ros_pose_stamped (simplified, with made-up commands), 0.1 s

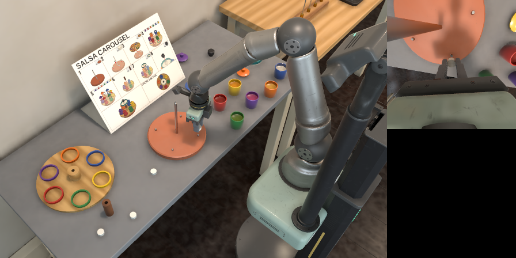R 420 121 81, 0 0 -100, 30 -95 0, 20. Base. Camera -180 816 1203, 42 -47 -78, -74 -67 0
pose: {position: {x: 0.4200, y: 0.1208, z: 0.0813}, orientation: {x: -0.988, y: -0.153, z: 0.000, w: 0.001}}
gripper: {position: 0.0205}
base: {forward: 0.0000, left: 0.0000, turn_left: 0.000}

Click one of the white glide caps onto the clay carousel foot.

pose: {position: {x: 0.4200, y: 0.1208, z: 0.0778}, orientation: {x: -0.988, y: -0.153, z: 0.000, w: 0.001}}
gripper: {position: 0.0003}
base: {forward: 0.0000, left: -0.0001, turn_left: 0.000}
